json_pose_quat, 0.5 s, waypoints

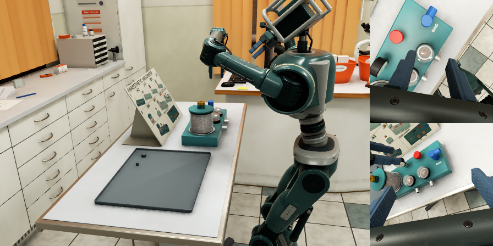R 287 -315 333, 67 32 -67, 4 -92 -39, 110. L 430 -149 252, 12 -22 -97, -87 -49 1, 44. Base. Camera -91 1487 659, 37 -86 -35, -93 -38 -4
{"right": {"position": [0.287, -0.315, 0.333], "rotation": [0.194, -0.914, 0.053, -0.354], "gripper": 0.110}, "left": {"position": [0.430, -0.149, 0.252], "rotation": [0.066, 0.857, -0.500, 0.106], "gripper": 0.044}, "base": [0.000, 0.000, 0.000]}

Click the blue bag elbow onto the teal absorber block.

{"done": true}
